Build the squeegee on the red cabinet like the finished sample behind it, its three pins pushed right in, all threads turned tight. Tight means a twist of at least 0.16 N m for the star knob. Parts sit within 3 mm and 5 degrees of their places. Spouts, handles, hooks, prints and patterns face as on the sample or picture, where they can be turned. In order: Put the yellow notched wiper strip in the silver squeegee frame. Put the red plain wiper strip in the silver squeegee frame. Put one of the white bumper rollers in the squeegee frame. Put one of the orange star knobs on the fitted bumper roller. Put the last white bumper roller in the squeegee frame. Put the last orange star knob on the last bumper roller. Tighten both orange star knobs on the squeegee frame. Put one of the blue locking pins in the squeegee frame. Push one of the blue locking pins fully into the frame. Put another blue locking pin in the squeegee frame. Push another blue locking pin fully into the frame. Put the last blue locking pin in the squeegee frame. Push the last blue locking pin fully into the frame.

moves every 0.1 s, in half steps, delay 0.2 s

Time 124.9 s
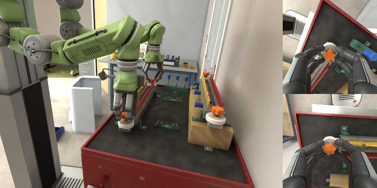C522 R492571379500600500506500600026t518479647i518520646m482521647r482479646e420525402 L519571483501600500594499535026t518521647i518479646m482479646r482521646e445527499

R497498500500382500500e500490500 L498500501498382501500e506510501
R498500501500382500500 L498500501501382502500
R498500501500382500500e503502500 L497498500501382502500e508502497
R497498502500384500500e503506500 L497498500500382500500e504498499
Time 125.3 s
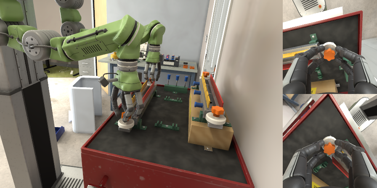C522 R492571378499600500429500571026t518479647i518520646m482521647r482479646e420522402 L518571483500600499536500593026t518521647i518479646m482479646r482521646e446530499

R497498500500382500500 L497500502500382500500
R498498501500382500500e503500498 L497498502500382500500e504504499
R497498502502382499500 L498498501500382500500
R498498501502382499500e503504498 L498498501500382500500e501498502
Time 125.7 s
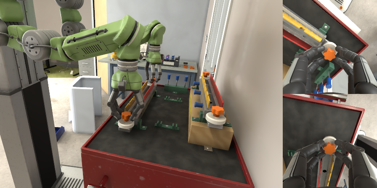C522 R492571378499600500400499495026t518479647i518520646m482521647r482479646e420522402 L518571483500600500455500590026t518521647i518479646m482479646r482521646e446531499

R497498500500382500500e504506499 L498498501500382500500e500492500
R497498500500398500500t500506500i500496501m500495500r500504501 L496500501500398500500t500495500i500504500m500505500r500495500
R497500502500428500500 L497500500500426500500
Rt500506500i500495500m500495500r500505500e500498500 L498498501t500495500i500504500e500498500
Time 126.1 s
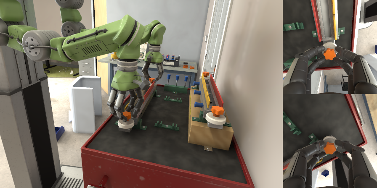C522 R492571378500600500436500423025t518479647i518520646m482521647r482480646e420522402 L518571483500600500404500527026t518521647i518479646m482479646r482521646e446530499

R498498501500506500500t500502499i500498499m500498499r500502499 L498498501499506498500t500495500i500504500m500505500r500495500
R498498501500548500500t500505498i500493497m500494498r500507497 L497498502499548498500i500504500
R496500501500586500500t500505497i500492497m500493497r500507497 L497498502500586500500t500497499i500503499m500503499r500497499
R497498502500608500500t500505498m500493498r500507498 L498498501500610500500t500495497i500507497m500507497r500493497
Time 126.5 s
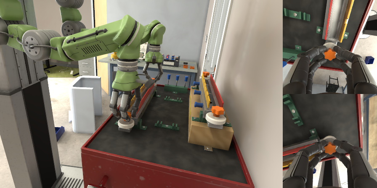C522 R492571378500600500448500415016t518485647i518516647m482516646r482484646e420522402 L518571483500600500401500512015t518515647i518484646m482485647r482515646e446530499

R497498502500618500500t500505498i500492497m500494498r500507498 L498498501500618500500t500492496i500512495m500512495r500489495
R497498502498618501500t500507498i500491497m500494498r500508498 L497498502499618498500t500491496i500512495m500513494r500488495
R497498502498618501500t500508497i500489496m500492497r500509497 L497496502499618498500i500512495r500489495
R497496502499618498500t500509497i500488496m500492497r500510496 L497496502500618500500m500511495
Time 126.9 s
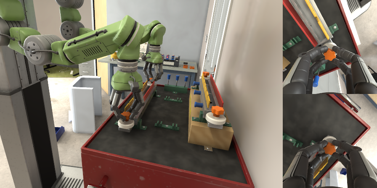C522 R492571378500600500403500474011t518487646i518514645m482511645r482488645e420526402 L518571483500600500437500577009t519513646i518487645m482489645r482511645e445528499

R496496501499618498500t500509496i500486494m500490496r500511495 L497496502500618500500
R496496501500618500500r500510495 L497496502500618500500
R497496502500618500500t500511496i500487495m500489496r500512495 L497496502499618498500
R496496501500618500500m500490496 L497496502500618497500
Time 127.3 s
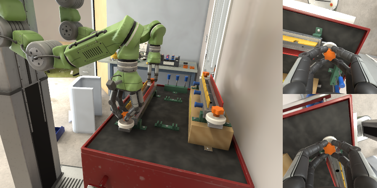C522 R492571378500600500416500554008t519488646i518512645m482510645r482489645e421530401 L519571483500600500515501599007t519511645i518488645m482489645r482510644e444524500

R496496501498618501500 L495496503499618498500
R496496501498618501500t499509496i500489495m500491496r500511495 L495496503500618500500
R496496501500618500500t499506497i500492497m500493497r500508497 L495496503500618500500
R494496502500618500500t499504498i500494498m500496498r500506498 L495496503500618497500
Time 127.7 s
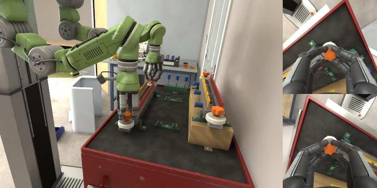C522 R492571378499600500483500599005t519489646i518511645m482509645r482490645e423534401 L519571483500600499583501555006t519510645i518488645m482490645r482510644e444521500

R494496502500618500500t499503499i500496499m500497499r500504499 L496496505499618498500
R495498503498616501500i500496499m500497499r500503499 L498496504499618498500
R495498503500616500500t500503499i500497498m500497499 L498494504499618498500
R495498503500618500500t500502499m500498499r500502499 L498494504499618498500
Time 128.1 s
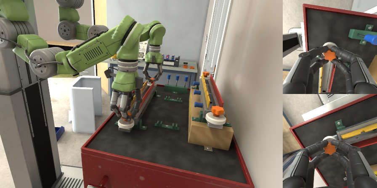C522 R492571378500600500562500578007t519489646i518512646m482511645r482490645e423536401 L518571483500600500597500475006t519510645i518489645m482490645r482510644e443517500

R495498503500618500500t500501499i500498499m500499500r500501500 L498496504500618500500
R495498503498618501500r501500500 L498494504500618500500e504496499
R497498502498618501500t499502499i500497499r500501499 L498494504499618498500
R497498502500618500500t499503499i501494498m501495498r501503498 L498494504499618498500e503502500
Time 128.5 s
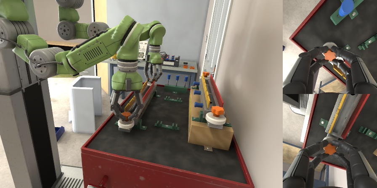C522 R492571378500600500600500507008t519489646i518513646m482512645r482490645e423536401 L518571483500600500547500411005t519510645i518489645m482490645r482511645e443514500

R497496502499618498500t499504499i501493498m501494498r501505498 L497494502499618498500
R497496502499602498500t500502499i500497499m500497499r500503499 L498494501500602500500t499495497i500508496m500508496r500491496
R497496502500572500500t501500500i500501500m500501500r500500501 L497494502500574500500t499501499i500501499m500500499r500498499
R497498502500542500500t500499500i500502500m500502500r500499500 L497494502499544498500t499508501i500493501m500492501r500507501e504502499
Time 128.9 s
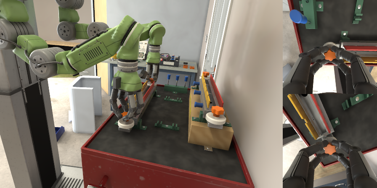C522 R492571378500600500572500431007t519489646i518512646m482511645r482490645e423536401 L518571483500600500466500406006t519511645i518489645m482491644r482511645e443514500

Rt500498500i500502500m500502500r500498500 Lt499510502i500490502m500489502r500510502
Rt500497500i500503500m500503500r500497500 L497496502500504500500t499509502i500490502m500488502r500510502
R497498502500500500500t500497500i500503500m500503500r500496500 Lt500506501i500494501
Rt500494500i500507500m500507500r500492500 Lt500501500m500497500r500502500
